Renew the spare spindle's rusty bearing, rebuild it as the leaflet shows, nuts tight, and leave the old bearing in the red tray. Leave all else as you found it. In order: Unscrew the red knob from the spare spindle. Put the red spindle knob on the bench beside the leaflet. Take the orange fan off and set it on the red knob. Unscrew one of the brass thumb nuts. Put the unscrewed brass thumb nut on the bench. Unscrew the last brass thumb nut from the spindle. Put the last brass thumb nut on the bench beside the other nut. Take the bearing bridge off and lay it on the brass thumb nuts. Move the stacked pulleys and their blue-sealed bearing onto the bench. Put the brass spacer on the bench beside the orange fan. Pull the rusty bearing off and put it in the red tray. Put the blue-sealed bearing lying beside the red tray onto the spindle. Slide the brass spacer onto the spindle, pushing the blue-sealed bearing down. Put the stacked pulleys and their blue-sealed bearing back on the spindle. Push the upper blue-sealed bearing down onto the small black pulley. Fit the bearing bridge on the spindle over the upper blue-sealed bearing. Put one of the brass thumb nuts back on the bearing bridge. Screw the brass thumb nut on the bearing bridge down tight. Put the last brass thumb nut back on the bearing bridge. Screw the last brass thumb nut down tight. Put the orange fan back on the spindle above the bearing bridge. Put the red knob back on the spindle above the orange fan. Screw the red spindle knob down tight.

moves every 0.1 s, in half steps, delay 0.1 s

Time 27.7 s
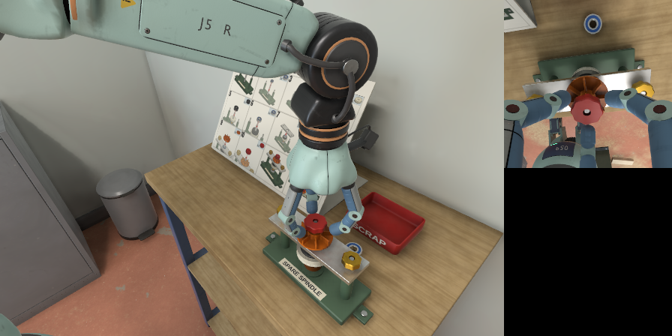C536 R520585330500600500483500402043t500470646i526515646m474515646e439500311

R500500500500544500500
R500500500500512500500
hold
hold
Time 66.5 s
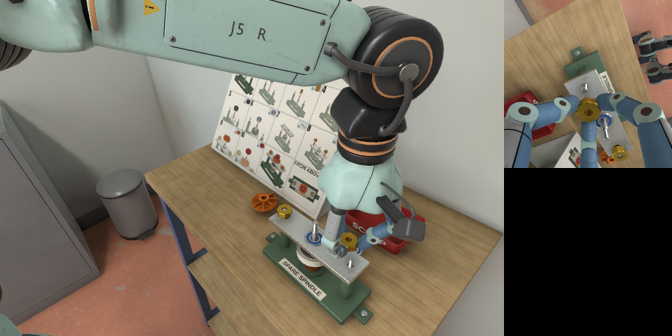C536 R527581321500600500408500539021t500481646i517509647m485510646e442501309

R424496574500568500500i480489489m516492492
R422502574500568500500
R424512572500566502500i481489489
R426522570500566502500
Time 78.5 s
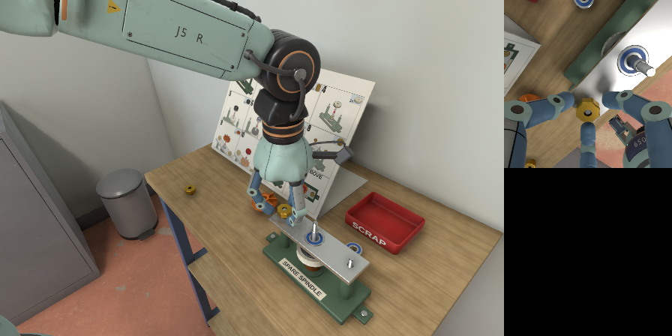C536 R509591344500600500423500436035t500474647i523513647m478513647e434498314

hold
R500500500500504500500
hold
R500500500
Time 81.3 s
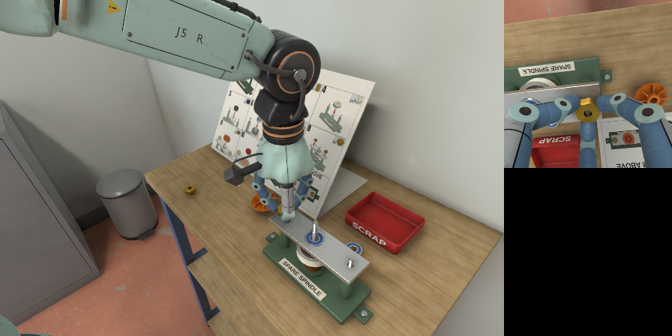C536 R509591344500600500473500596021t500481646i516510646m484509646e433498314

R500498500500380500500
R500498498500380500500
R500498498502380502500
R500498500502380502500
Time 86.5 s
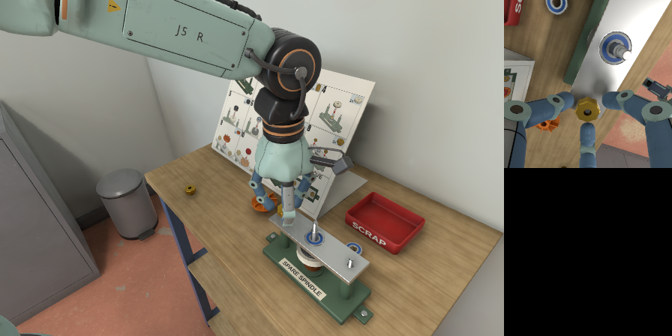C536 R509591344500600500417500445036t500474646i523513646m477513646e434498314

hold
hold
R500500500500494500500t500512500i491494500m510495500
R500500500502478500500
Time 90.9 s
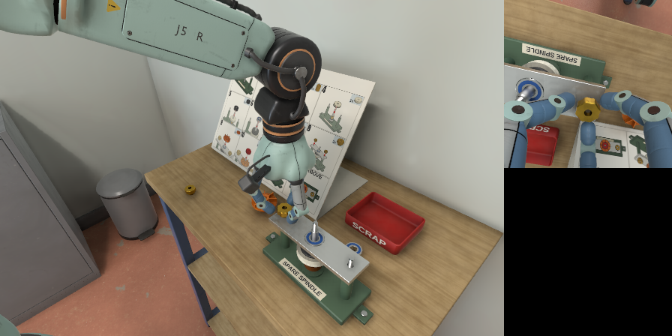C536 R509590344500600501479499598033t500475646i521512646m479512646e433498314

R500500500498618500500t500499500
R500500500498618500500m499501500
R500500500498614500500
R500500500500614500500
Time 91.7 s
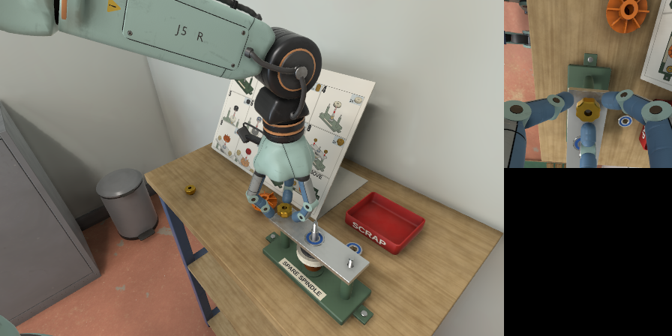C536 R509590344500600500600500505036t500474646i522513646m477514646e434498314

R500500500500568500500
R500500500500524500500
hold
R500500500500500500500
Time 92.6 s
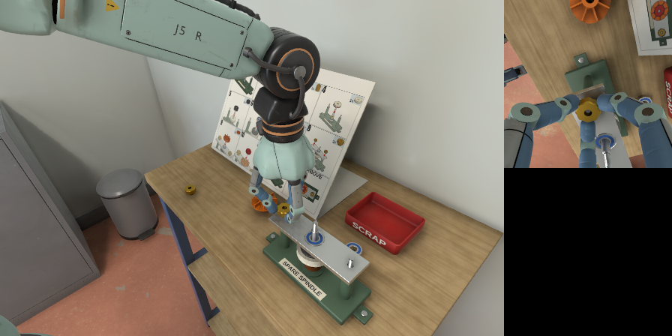C536 R509590344500600500600500494023t500481647i517510647m482510647e433498314

R500500500502386500500t500507495i490493493m511494493
R500500500500382500500t500512493i485490490m517492490
R500498500500384500500i486490492
R500496500500382500500m515493492
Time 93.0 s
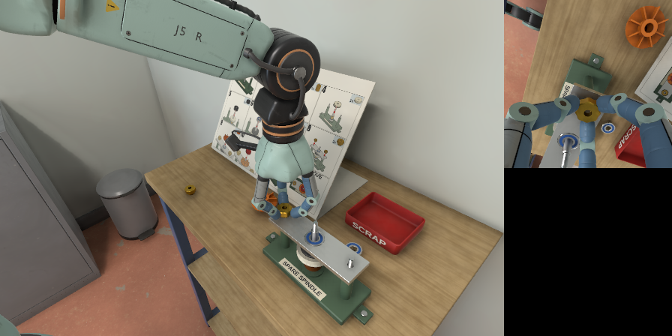C536 R509591344500600500570500572021t500481646i516510645m483509645e433498314

R500496500500384500500
R500496500500382500500
R500496500502386502500
R500496500502384502500
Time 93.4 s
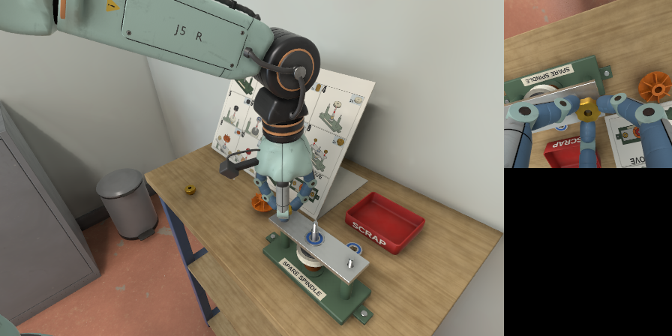C536 R509590344500600500491500600021t500482646i516510645m483509645e433498314

R500496500502382500500
R500494500500382498500
R500494500500384498500
R500494500502382500500
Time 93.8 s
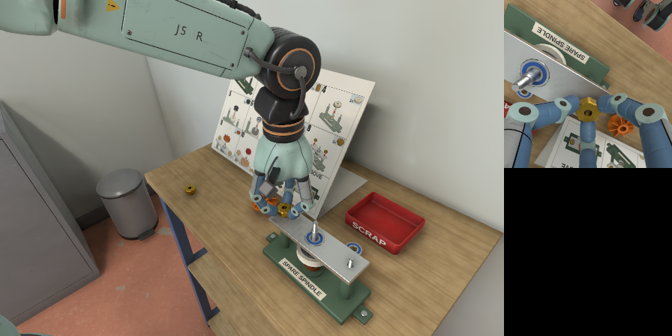C536 R509590344500600500418500557021t500482645i516510646m483509645e433498314

R500494500502384500500i487489492
R498498500500392500500
R498500500500434500500
R500500500500476500500
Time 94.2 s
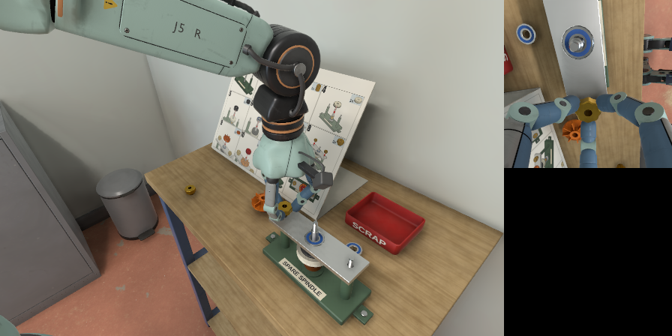C536 R509590344500600500401500489021t500481645i517509645m484510645e433497314

Rt500509496i488492494m511493495
Rt500507497i491494495m508495496
R500498500
R500484500
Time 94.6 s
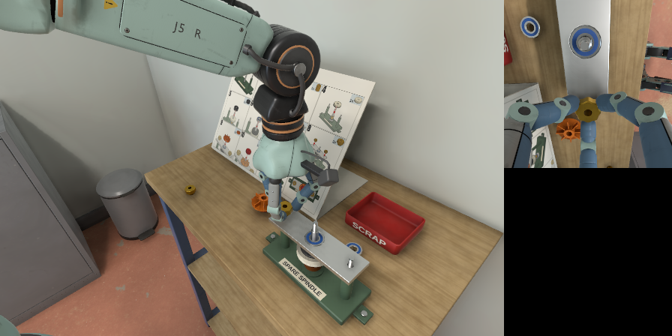C536 R509589344500600500401500487022t500481646i517509646m484510645e433497314

R496470502500506500500
R481470512500534500500
R465484526500564500500
R445508541498578502500t500509496i489493494m509494495
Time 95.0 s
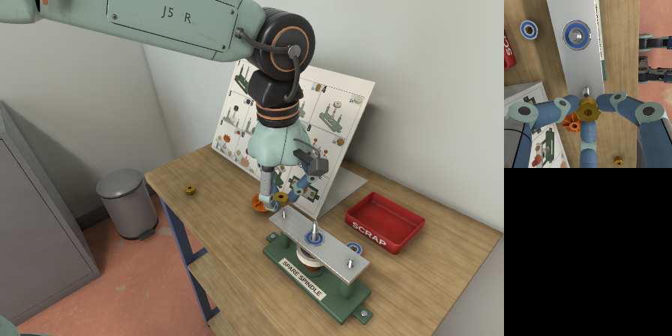C536 R505584347501600500401501512022t500481646i517509645m484510645e429496313

R432530553498580502500t500510495i487492493m511492494
R424546558500582500500t500512494i485491492m513491493
R424552556500582500500m513492493
R426554555500580500500
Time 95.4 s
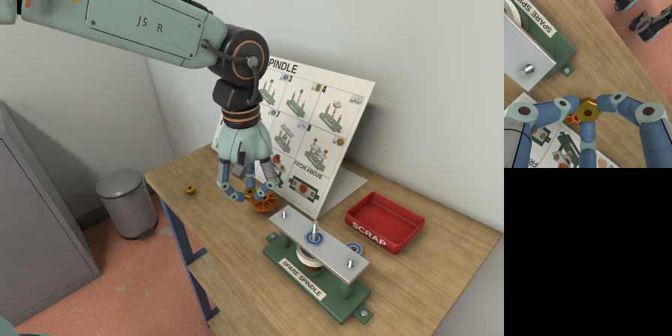C536 R489593359500600500425500567021t500481645i517509645m484509645e424494314

R428556555500580500500
R428558553500580500500
R428558551500580500500
R441558544500572500500
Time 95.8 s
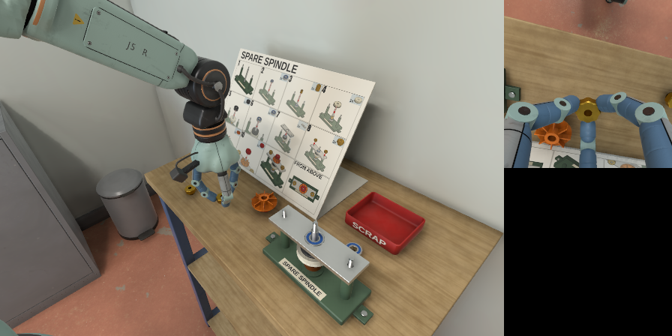C536 R474606371501600499475501597021t500481645i517509645m484509645e423495319

R458558533500556502500
R478544517502532502500
R493526505502512500500
R500510498t500509496i488492494m510493495
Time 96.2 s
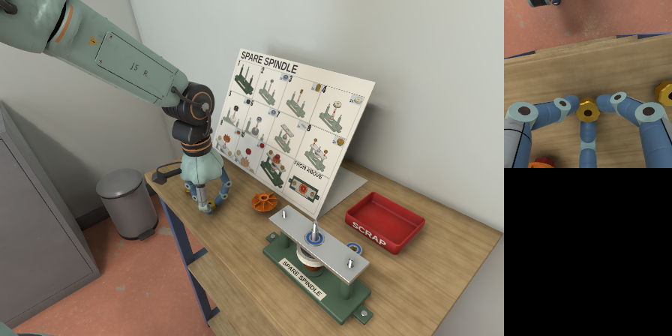C536 R468615375500600500502500600021t500481645i517509645m484509645e425497323

Rt500507497i491494495m507495496
hold
hold
Rt500504498i495497498m504497498
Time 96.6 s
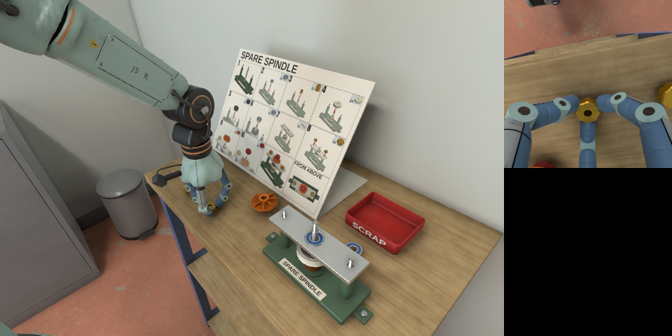C536 R468616375500600500501500600022t500481645i517509645m483509645e425497323

Rt500501500i500500501m501500500
Rt500498500i502501500m498501500
Rt500496500i504502500m497502500
Rt500489500i510505500m491506500
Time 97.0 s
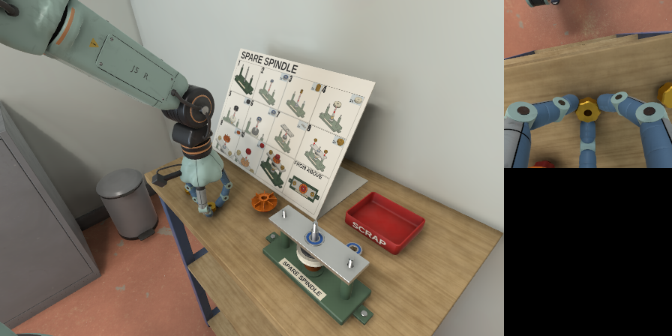C536 R468615375500600500501500600026t500479646i518510646m482510645e425497323

Rt500476501i521512501m480512501
Rt500473501i524514501m476514501
Ri518511500
hold
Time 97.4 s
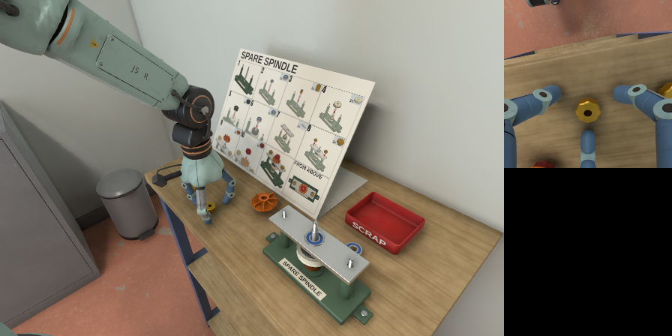C536 R468616375500600500501500600077t500452647i540523647m460523647e425497323

hold
hold
hold
R500488500
R502466500
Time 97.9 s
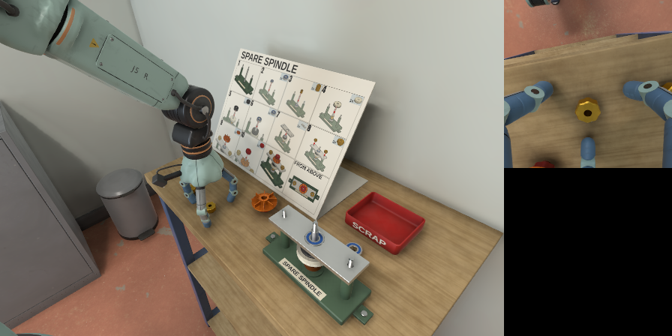C536 R468615375500600500501500600085t500449647i544525646m456525646e425497323

R513448490500508500500
R531442476500522500500
R548440464500530500500
R561440454500532500500
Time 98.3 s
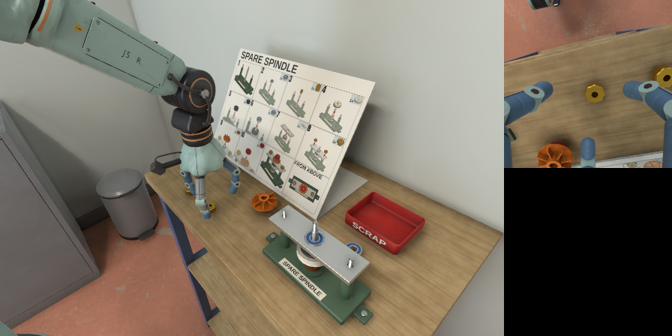C536 R473604372500600501512499599085t500449647i544525646m456525646e422494317

R566444450498530500500
R570444447498532500500
R570448447500532500500
R574450443500532500500
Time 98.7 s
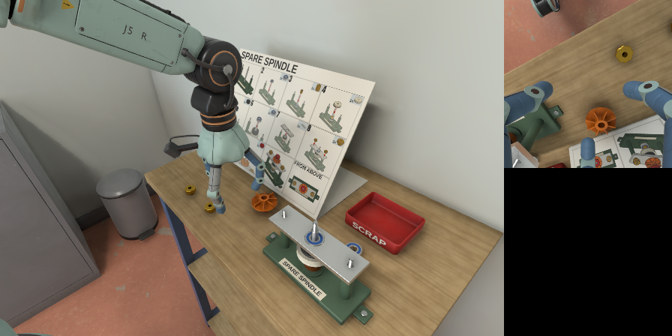C536 R487592361500600500535500594085t500449647i544525646m456525646e423494314

R574458443498532500500
R576466442498530500500
R579470440498530498500
R579476440500532498500
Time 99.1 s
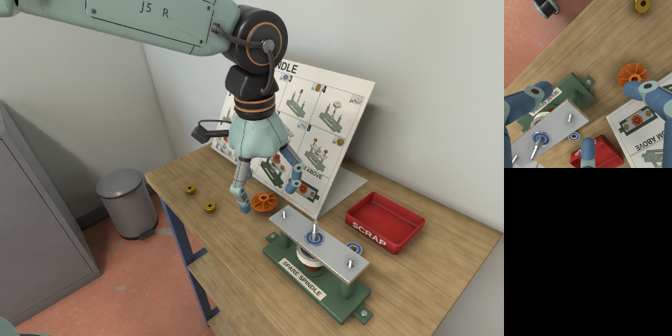C536 R503583348499600500556500583085t500449647i544525646m456525646e429496313

R576484442500532500500
R574492443498532500500
R557508457498526498500
R535528474500516498500
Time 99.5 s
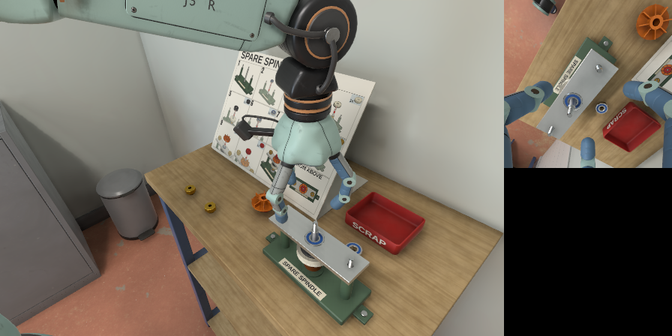C536 R519580335499600500574500567085t500449647i544525646m456525646e439500312

R515546490500506498500
R504564498
R500562500
R500548500
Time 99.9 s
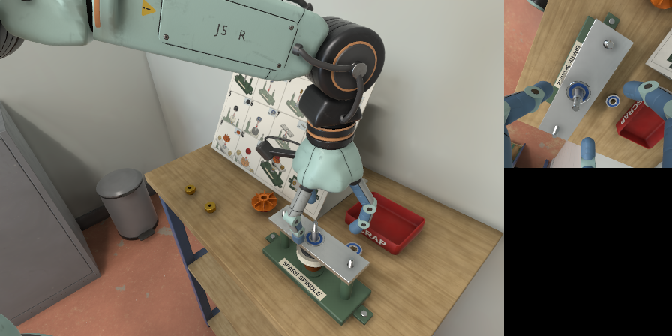C536 R523591333500600500577500564085t500449647i544525646m456525646e443502312

R500526500
hold
hold
hold
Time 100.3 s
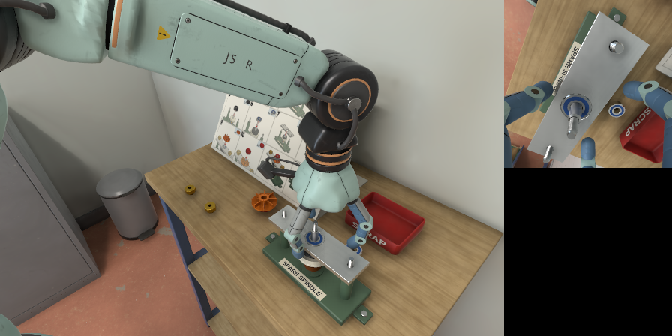C536 R523596333500600500577500564085t500449647i544525646m456525646e444503313

Rt500512500i489494500m511494500
hold
Rt500512500i489494500m510494500
R500500500t500498499i490494500m510494500
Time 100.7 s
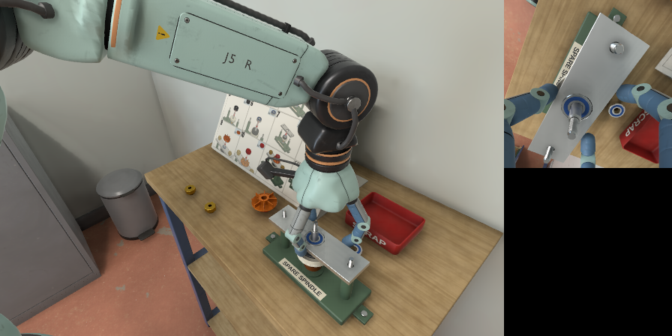C536 R522596333500600500577500564066t500456647i535520646m465520646e444503313

Rt500497499i490494500m510494500
Ri501500500m510494500
Rm510494500
Rt500508499i495496498m503497498
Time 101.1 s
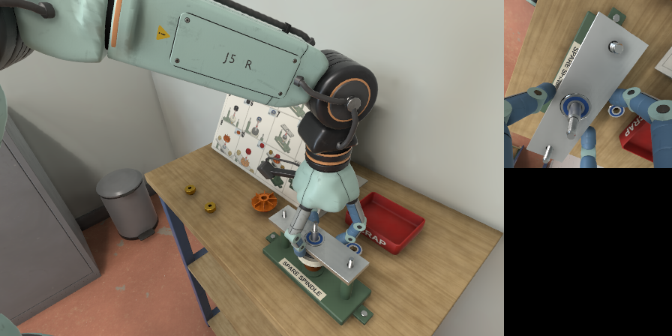C536 R523596333500600500577500564060t500453646i531518647m474516647e444503313

Rt500514498i485491495m508493495
Rt500519497i479488493m512489493
R500492500t500517497i486490495
R500480500t500519496i492489496m511487494
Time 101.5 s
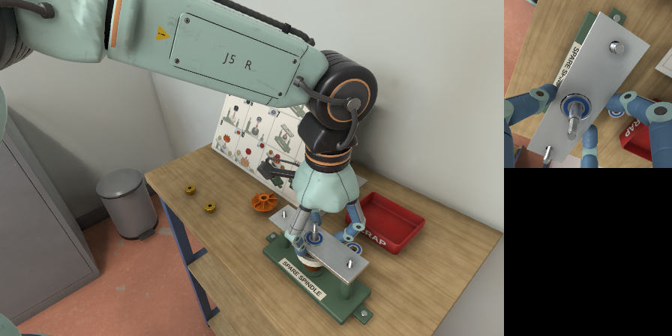C536 R523595333500600500577500564048t500455646i519516644m479516645e444503313

R500470500t500517497i496489498m509487495
R500468500i497488497m507486495
R500464500i490490495m511490495
R500454500
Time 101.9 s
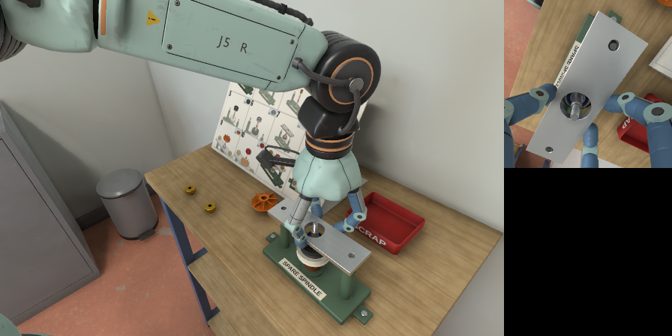C536 R523588333500600500577500564047t500455647i520515645m480515645e442502312

R497452504
R487454512m507491496
R469468528i494490496m505490496
R448486549
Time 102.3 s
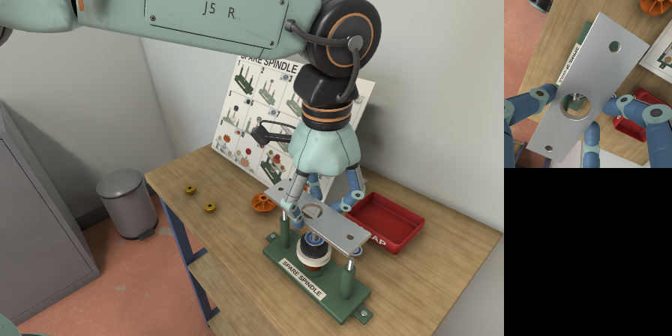C536 R519579336500600500577500564044t500455647i517516644m483515644e438499312

R429502563
R422510568i495489496m504489496
R422514570
R422520570500502502500
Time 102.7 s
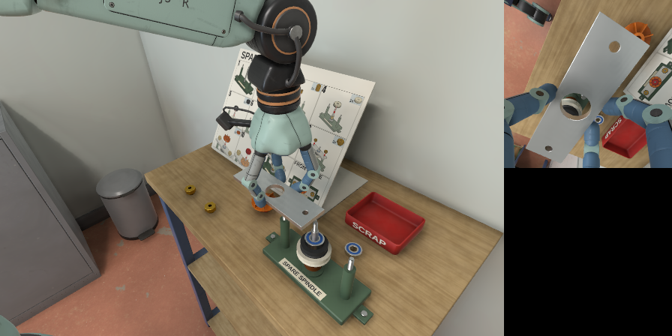C536 R503581350501600500577499564044t500455647i517515644m483515644e428495313

R424526568
R424534568
R427540565t500518496i496488496
R429546563m504488496
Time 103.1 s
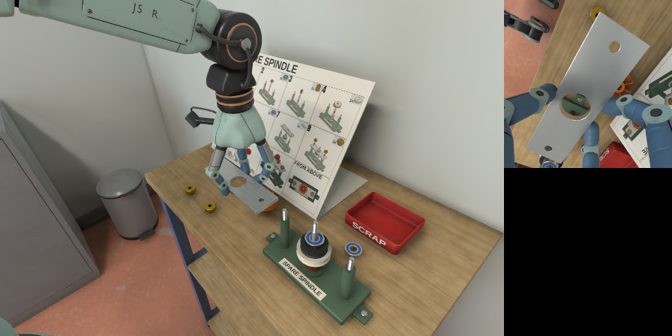C536 R487589365500600500578500563044t500455647i517515644m483515644e423494315

R431550561
R431552561
R431554561
R435554558i496488497m503488497
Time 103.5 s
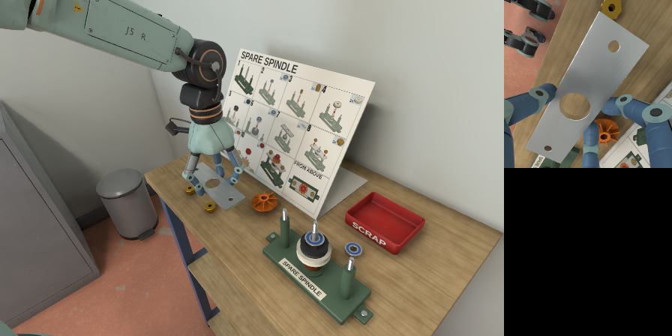C536 R472600378500600500578500563044t500454647i517515643m483514644e423495320

R444558549
R464554533500500500500
R480544517
R493528505i497487496m503488497
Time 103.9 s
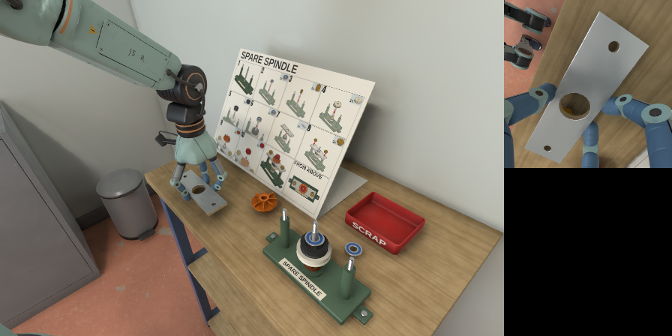C536 R463612386500600500578500563044t500454647i517515644m482514644e425499327

R500514500
hold
hold
hold
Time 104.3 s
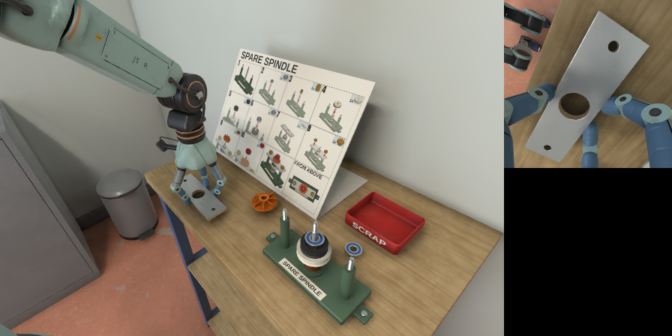C536 R463613386500600500578500563044t500454647i517514644m482514644e425499328

R500500500t500510499i498495499m502495499
Rt500501500i499500500m501500500
Rt500498500i502501500m498501500
Rt500496500i504502500m496502500
Rt500491500i516507501m484507501
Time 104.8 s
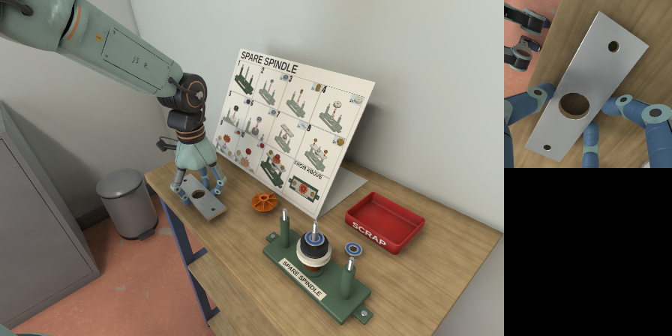C536 R463613386500600500578500563048t500451647i517516644m482515644e425499328

Rt500491500i524509502m478509502
Rt500496500i519507502m482507502
Rt500504500
R500488500t500508500
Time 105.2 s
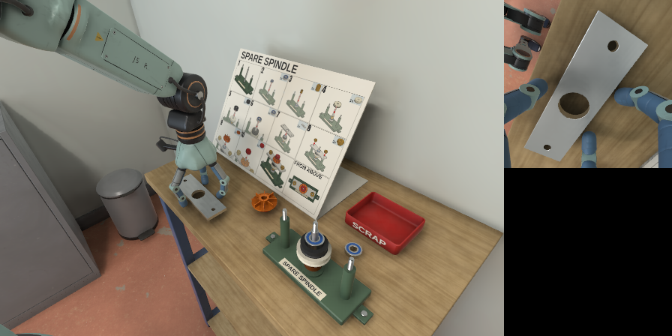C536 R463613386500600500578500563081t500444647i538523646m462523646e425499328

R502466500t500508500
R513450488
R531446470t500503500m499500500
R548450452
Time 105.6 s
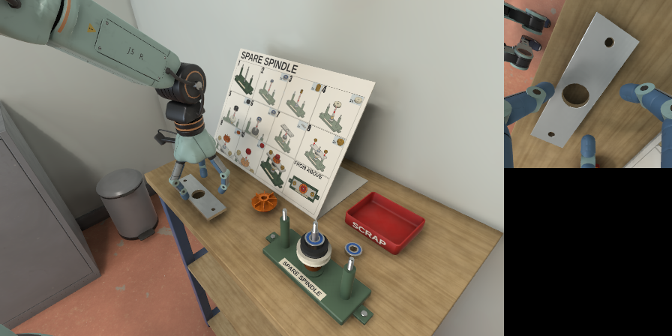C536 R465606384500600500578500563077t500452647i540524646m460523647e423496323

R561454438
R568458433
R570460433
R570460431
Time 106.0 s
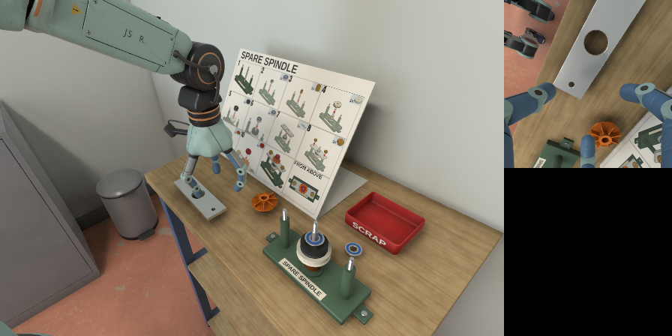C536 R479596371500600501578500563077t500453647i540524646m460523647e423494316

R568460433
R570462431
R572462429500500500500
R572466431
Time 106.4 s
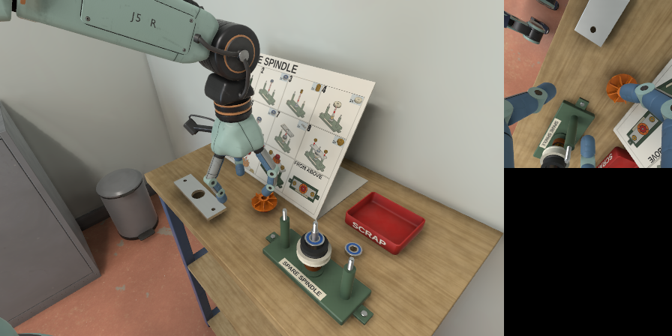C536 R494587356500600500578500563077t500453647i540524646m460523647e425494313

R574470428
R572474429
R572476429
R565488438
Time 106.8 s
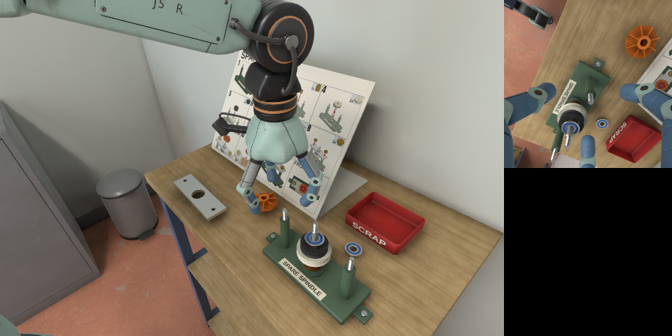C536 R510580340499600501578500563077t500453647i540524646m460523647e432497311

R554502447
R534526468
R514556484
R502576498
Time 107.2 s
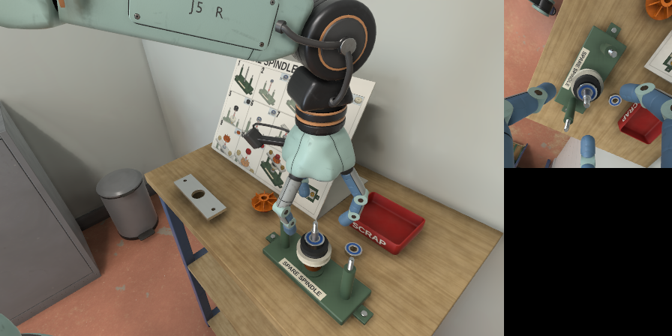C536 R520583331500600500578500563077t500453647i540524646m460523647e439500311

R500584500
R500570500
R500550500
R498526500
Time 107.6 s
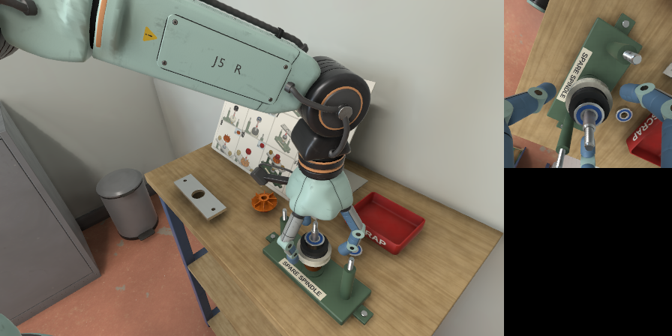C536 R520599330500600500578500563077t500453647i540524646m460523647e443502312

hold
hold
R500500500
hold
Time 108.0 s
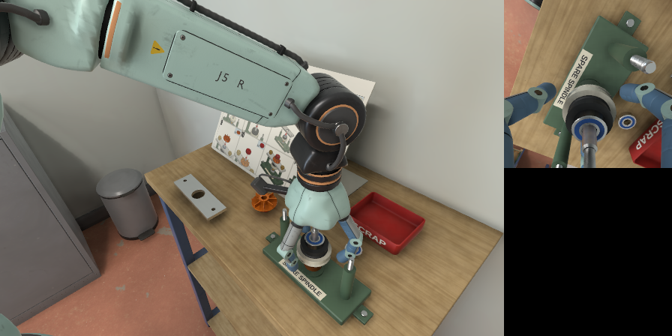C536 R520602330500600500578500563077t500453647i540524646m460523647e443502312

Rt500512500i490493501m510494500
hold
Rt500512500i490493500m510494500
Rt500513500i489494500m511494500
Rt500503499i498499499m502499499
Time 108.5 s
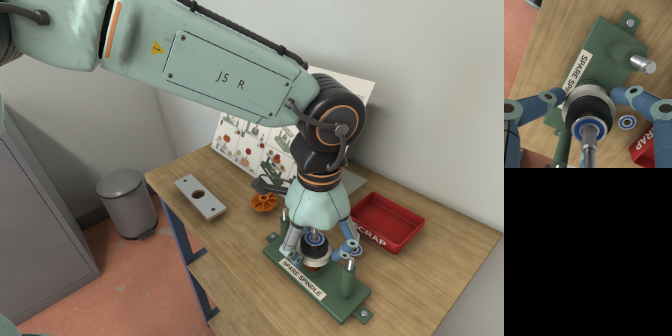C536 R520602330500600500578500563054t500466647i531518647m468518647e443502312

Rt500509497i487493496m512493496
Rt500517492i476486488m524487489
Rt500524490i469482484m531483485
R500492500
